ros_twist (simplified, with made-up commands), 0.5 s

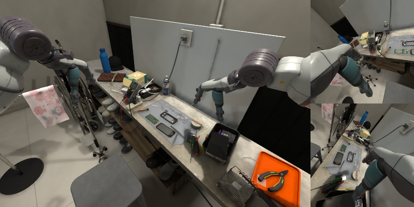R 748 -183 197, 2 -4 -100, 84 54 0, 119, tips 21 -14 152, 30 124 155, 6 130 154. L 726 346 275, 0 0 -100, -100 0 0, 119, tips 22 14 152, 30 -130 154, 6 -130 154. Camera 261 7 575, 79 7 -60, 8 -100 0

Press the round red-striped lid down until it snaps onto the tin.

finished: true
